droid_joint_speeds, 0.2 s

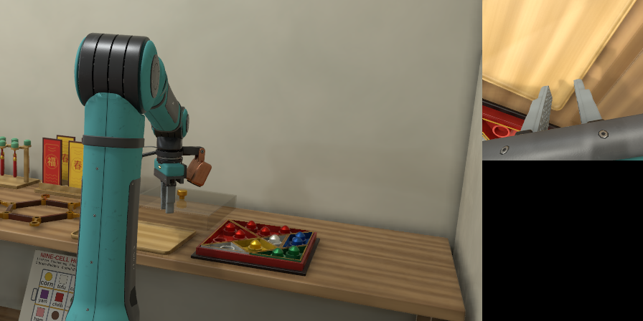R joints -31 1 108 0 71 63, 567 298 73, 0 -1 -100, 53 85 -1, 31. Camera -536 -620 468, 83 53 -18, 54 -84 7

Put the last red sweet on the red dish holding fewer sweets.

[-0.42, 0.05, 0.00, 0.00, -0.05, 0.42, 0.72]
